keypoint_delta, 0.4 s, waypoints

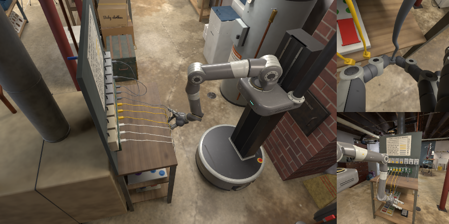R 53 1358 1005, -69 68 25, 20 -16 97, 8, tips 0 -18 175, 30 108 170, 0 13 178, -30 105 172. Base. Camera 1919, 3 77 63, 100 -3 0

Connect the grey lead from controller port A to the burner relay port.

R538458541495498473478494455t500522491i500501500m500467482r500493503 B500500500
